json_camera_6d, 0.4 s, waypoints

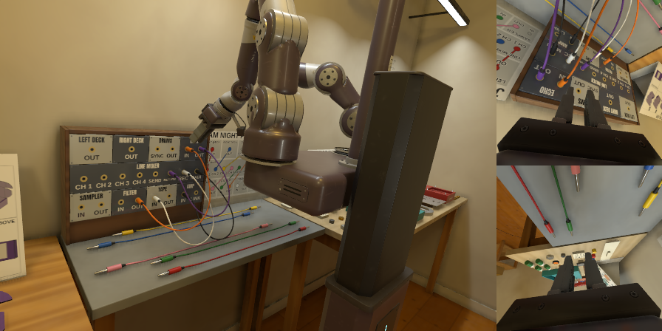R 158 113 1119, 37 71 60, -68 -23 69, 22. L -167 -90 913, -68 61 41, -42 14 -90, 22. Base. Camera 456, 12 -97 -21
{"right": {"position": [0.158, 0.113, 1.119], "rotation": [-0.631, 0.666, -0.399, -0.684, -0.233, 0.692], "gripper": 0.022}, "left": {"position": [-0.167, -0.090, 0.913], "rotation": [0.607, 0.779, -0.159, -0.418, 0.143, -0.897], "gripper": 0.022}, "base": [0.000, 0.000, 0.000]}

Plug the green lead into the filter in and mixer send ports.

{"right": {"position": [0.182, 0.195, 1.144], "rotation": [-0.648, 0.660, -0.379, -0.657, -0.234, 0.717], "gripper": 0.022}, "left": {"position": [-0.167, -0.089, 0.912], "rotation": [0.614, 0.773, -0.160, -0.418, 0.146, -0.897], "gripper": 0.022}, "base": [0.000, 0.000, 0.000]}
